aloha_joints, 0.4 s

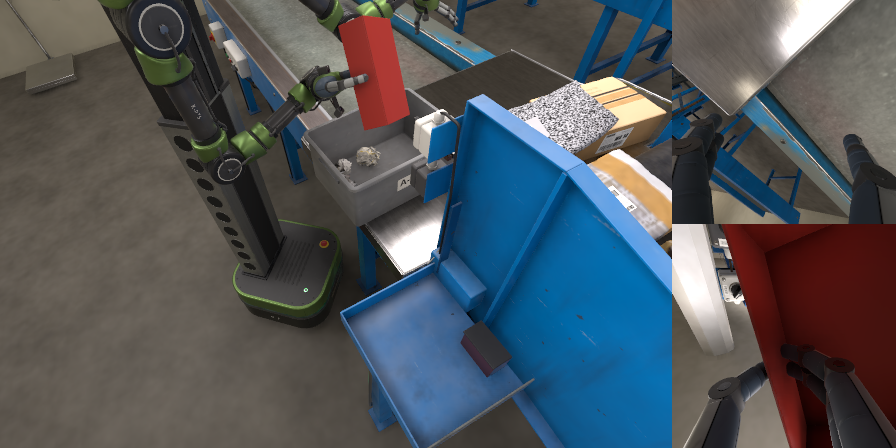R joints -55 -4 114 56 101 157, 454 -50 403, 89 -22 40, 33 92 -22, 0, tips 0 -8 146, 12 4 145, -12 8 146. L joints 41 36 75 -30 -112 -45, 532 686 178, 33 34 -88, -94 6 -33, 126, tips 0 75 145, 12 -74 147, -12 -74 147. Torso joints 769. Camera 677 -814 888, -26 55 -79, 95 30 -10
[0.714, 0.625, 1.309, -0.516, -1.954, -0.782, 1.00, 0.000, 0.075, 0.145, 0.012, -0.074, 0.147, -0.012, -0.074, 0.147, -0.965, -0.075, 1.988, 0.985, 1.760, 2.748, 0.00, 0.000, -0.008, 0.146, 0.012, 0.004, 0.145, -0.012, 0.008, 0.146, 0.769]

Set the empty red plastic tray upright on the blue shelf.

[0.715, 0.625, 1.308, -0.515, -1.953, -0.782, 1.00, 0.000, 0.075, 0.145, 0.012, -0.074, 0.147, -0.012, -0.074, 0.147, -0.972, -0.067, 2.195, 1.109, 1.740, 2.270, 0.00, 0.000, 0.017, 0.132, 0.012, -0.015, 0.134, -0.012, -0.020, 0.129, 0.769]
